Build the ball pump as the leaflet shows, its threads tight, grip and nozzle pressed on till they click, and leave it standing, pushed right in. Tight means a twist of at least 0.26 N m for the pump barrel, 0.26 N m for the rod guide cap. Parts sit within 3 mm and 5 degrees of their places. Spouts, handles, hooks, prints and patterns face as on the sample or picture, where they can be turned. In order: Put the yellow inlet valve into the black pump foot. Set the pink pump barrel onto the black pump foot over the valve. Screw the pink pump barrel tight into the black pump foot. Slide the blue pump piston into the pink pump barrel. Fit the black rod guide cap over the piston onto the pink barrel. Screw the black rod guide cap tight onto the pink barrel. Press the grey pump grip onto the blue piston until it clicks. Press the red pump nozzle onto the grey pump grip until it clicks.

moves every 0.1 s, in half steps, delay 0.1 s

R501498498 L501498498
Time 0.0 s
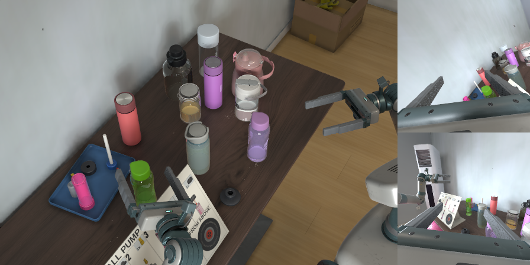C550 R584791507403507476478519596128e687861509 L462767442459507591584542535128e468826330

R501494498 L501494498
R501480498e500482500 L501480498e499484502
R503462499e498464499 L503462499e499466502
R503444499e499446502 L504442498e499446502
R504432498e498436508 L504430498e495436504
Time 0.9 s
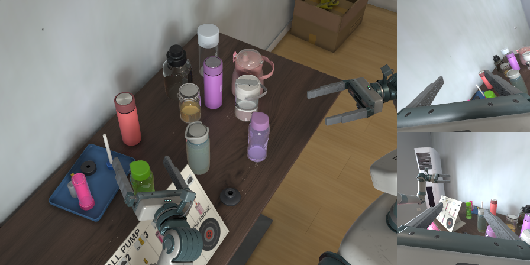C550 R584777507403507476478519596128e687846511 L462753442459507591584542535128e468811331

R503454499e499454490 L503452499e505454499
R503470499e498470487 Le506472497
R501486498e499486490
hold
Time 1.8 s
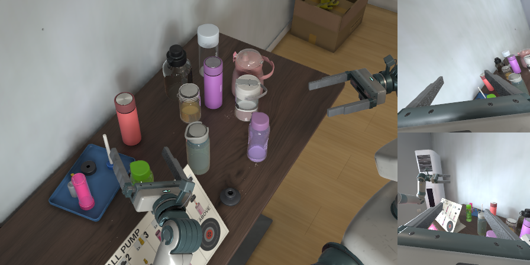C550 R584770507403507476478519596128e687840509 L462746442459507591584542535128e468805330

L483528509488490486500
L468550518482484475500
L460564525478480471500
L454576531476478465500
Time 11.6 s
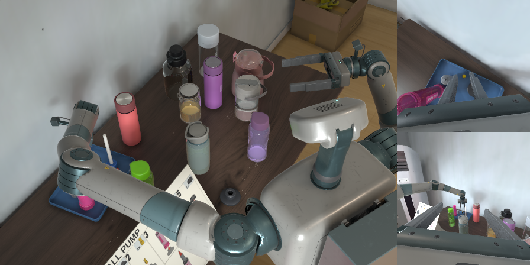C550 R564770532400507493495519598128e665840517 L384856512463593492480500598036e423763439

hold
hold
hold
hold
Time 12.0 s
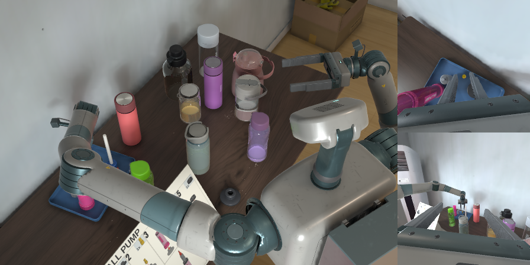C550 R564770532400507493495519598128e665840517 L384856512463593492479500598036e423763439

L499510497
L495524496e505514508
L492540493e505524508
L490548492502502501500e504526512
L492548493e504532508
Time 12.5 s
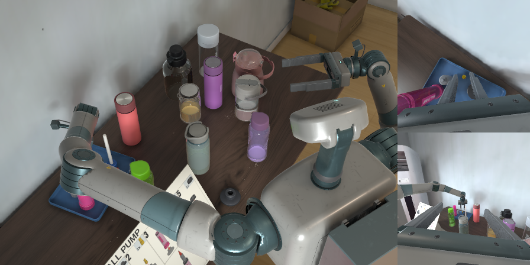C550 R564770532400507493495519598128e665840517 L383860512463593492479500598036e424766440

L491540495e504528506
L495524496
hold
hold
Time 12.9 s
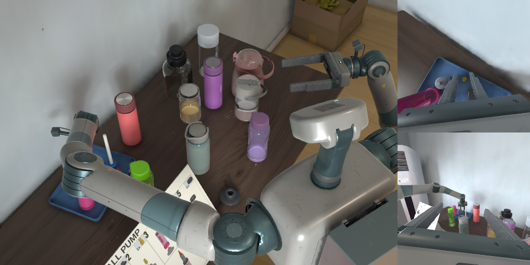C550 R564770532400507493495519598128e665840517 L382867511463593493480500598036e424769440

hold
L501498498500500500464
hold
hold
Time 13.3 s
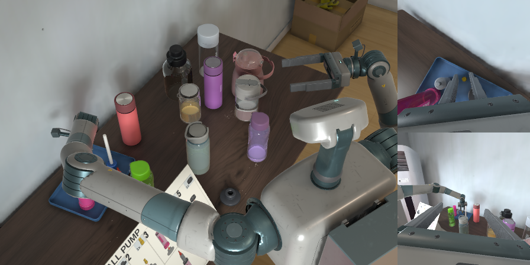C550 R564770532400507493495519598128e665840517 L382867511463593493480500598011e424769440

hold
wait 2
L501478498
L505454498502502501500
L520420497
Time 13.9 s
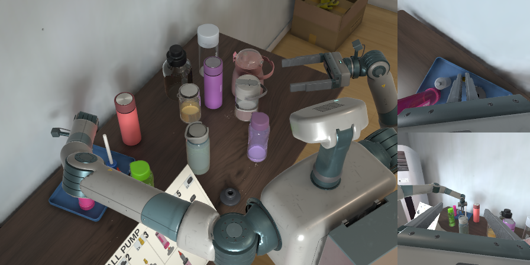C550 R564770532400507493495519598128e665840517 L382865511463593493480500598010e424767439

L542398496500502500500
L562382495
L577378495
L586380492e503420482
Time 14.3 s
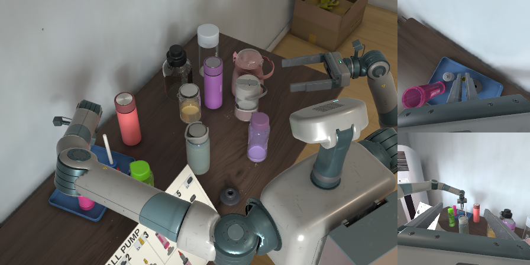C550 R564770532400507493494519598128e665840517 L390848511463593494481499598010e422756435

L595384493499502497500
L602390491
L610398490499502497500
L619410489498504499500
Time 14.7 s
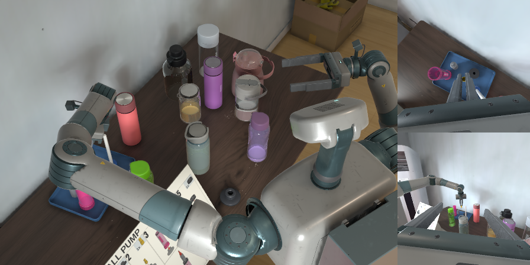C550 R564770532400507493494519598128e665840517 L405830510463593494482499598010e423744432

L626420489498506499500
L633430488498506499500e523444513
L635436487500508500500
L640448486500510500500
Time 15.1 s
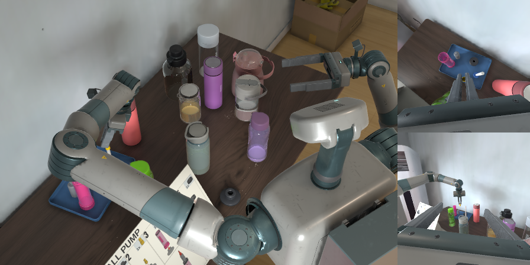C550 R564770532400507493494519598128e665840517 L425818509462592496486499599010e426735433

L643462483498512499500
L646480482499516497500
L647496478499520497500
L646516476499524497500e532484546
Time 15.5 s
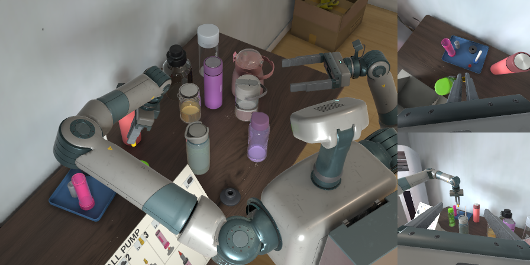C550 R564770532400507493494519598128e665840517 L448814506462592499494499600010e430730437

L642532474499528497500
L636550472498532499500
L631564470498534499500
L627572469498534499500
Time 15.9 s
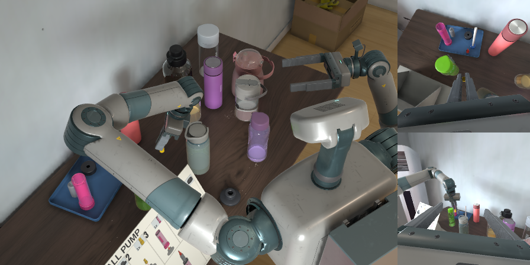C550 R564770532400507493494519598128e665840517 L470820502462592505511500599010e436729446

L625576468499534497500
L623576469501536498500
L623578469501536498500e558546586
L623578469501536498500e569548590
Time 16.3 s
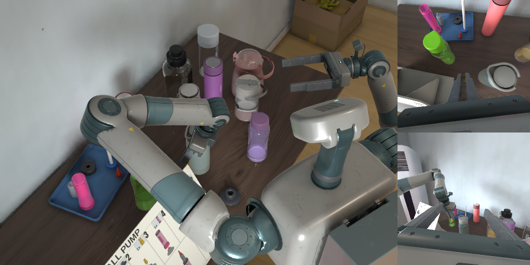C550 R564770532400507493495519598128e665840517 L487831498463592511527500596010e441734456

L623578469501536498500
L625576468499536497500
L623576469498536499500
L616572469500534500500
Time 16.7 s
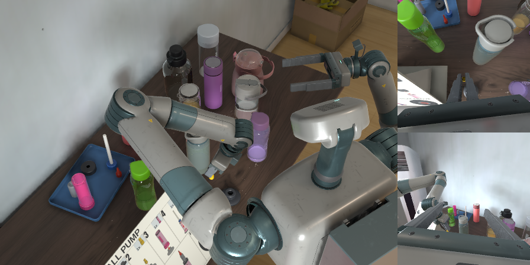C550 R564770532400507493495519598128e665840517 L510845493467593518548500588010e457745474

L604568473500530500500e595566572
L579562478501524498500e573558551
L550552487501516498500
L524536492501510498500
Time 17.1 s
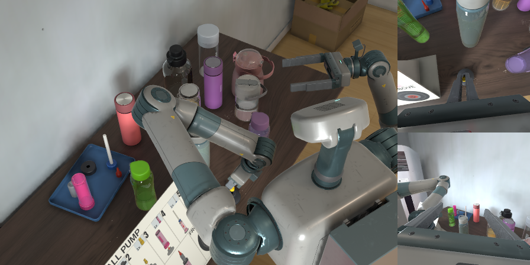C550 R564770533400507493494519598128e665840518 L524856490469592523560500580010e470755484

hold
hold
hold
hold
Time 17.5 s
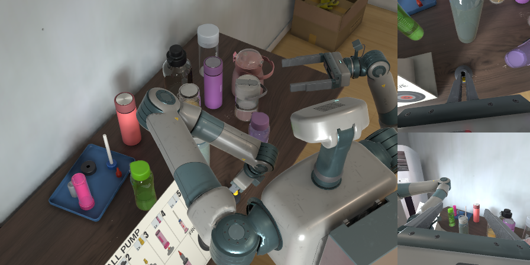C550 R564770532400507493494519598128e665840518 L525858490471593524562500579010e471757485

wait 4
L497500497
hold
hold
L499498497
hold
hold
L487500506
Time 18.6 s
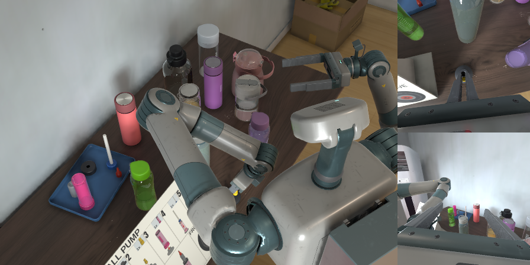C550 R564770532400507493494519598128e665840517 L525858490470593524562500579010e470757485

L476502512
L473510515
L479516511
L490524505
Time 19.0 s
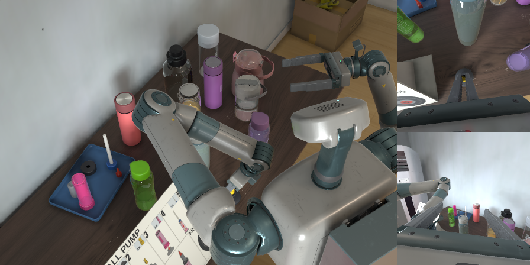C550 R564770532400507493495519598128e665840518 L521860492470593524562500579010e467757483

L496528500e491540496
Re498500499 L498528499e487548495
L499524497e483550494
L499514497e489536496
